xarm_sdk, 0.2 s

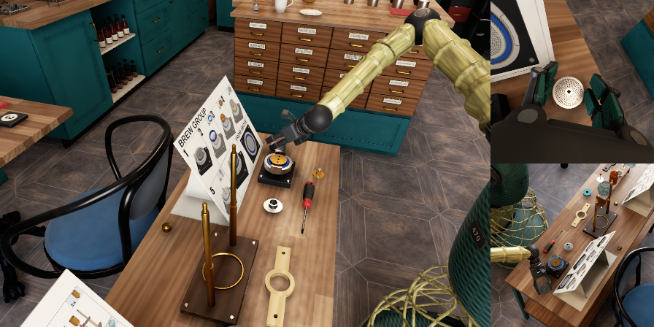R 644 -511 31, 54 -42 -73, -63 -78 -1, 58. Camera 613 496 718, 12 -77 -63, -98 -17 3
arm.set_servo_cartesian([643.8, -510.8, 30.6, -179.2, -43.1, -39.4])
arm.set_gripper_position(443)

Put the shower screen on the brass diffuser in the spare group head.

arm.set_servo_cartesian([644.0, -510.5, 45.0, -179.3, -43.1, -39.3])
arm.set_gripper_position(377)
